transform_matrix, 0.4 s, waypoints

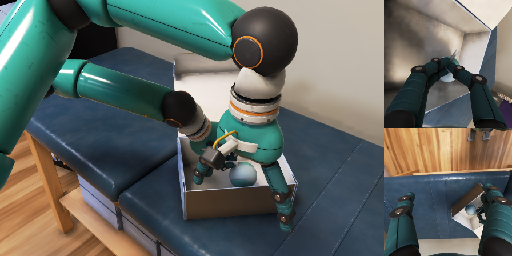R 389 -445 282, 0 0 -100, 0 100 0, 126, tips 0 -75 146, 12 74 147, -12 74 147. L 619 -272 105, 56 -20 -80, 67 -45 58, 0, tips 0 7 146, 12 -4 146, -12 -6 147. Camera 84 -612 648, 61 53 -58, 66 -75 1
right matrix: -1.000 0.000 0.000 0.389 0.000 1.000 -0.001 -0.445 0.000 -0.001 -1.000 0.282; gripper: 0.126; thumb: 0.000 -0.075 0.146; index: 0.012 0.074 0.147; middle: -0.012 0.074 0.147
left matrix: 0.480 0.674 0.561 0.619 0.869 -0.454 -0.198 -0.272 0.121 0.582 -0.804 0.105; gripper: 0.000; thumb: 0.000 0.007 0.146; index: 0.012 -0.004 0.146; middle: -0.012 -0.006 0.147

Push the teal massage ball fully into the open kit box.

right matrix: -1.000 -0.001 0.000 0.389 -0.001 1.000 -0.001 -0.445 0.000 -0.001 -1.000 0.282
left matrix: 0.478 0.672 0.565 0.630 0.870 -0.450 -0.200 -0.262 0.120 0.588 -0.800 0.078; thumb: 0.000 -0.024 0.124; index: 0.012 0.019 0.132; middle: -0.012 0.019 0.132
